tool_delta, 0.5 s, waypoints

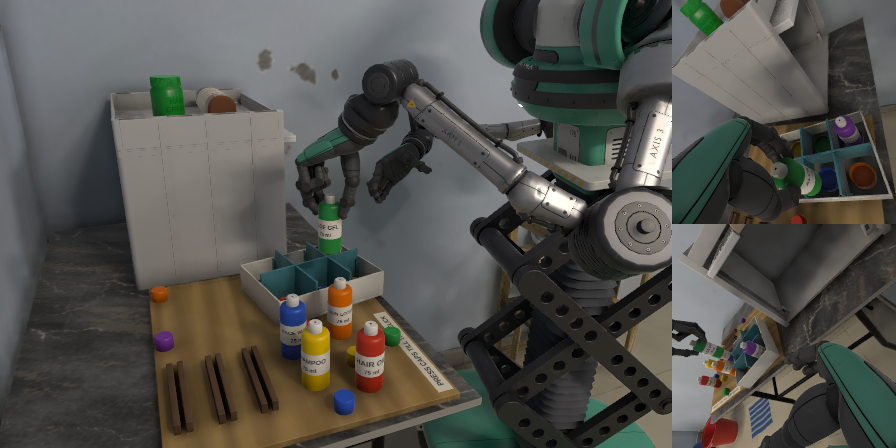R 141 312 1054, 12 20 -97, -93 37 -4, 96, tips 15 -12 123, 21 106 124, 4 106 125, -13 107 122, -28 104 102. L -5 265 740, 0 100 -1, 81 -1 -58, 28, tips 15 -26 124, 24 -69 125, 6 -69 125, -10 -43 56, -22 -42 51. Base. Camera 1146, 0 37 93, 100 -1 0

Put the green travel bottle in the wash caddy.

R501499500500500500500t500500500 L533412517501500500486t502480494i499510498m500510497r500500500l501501501 B501500500
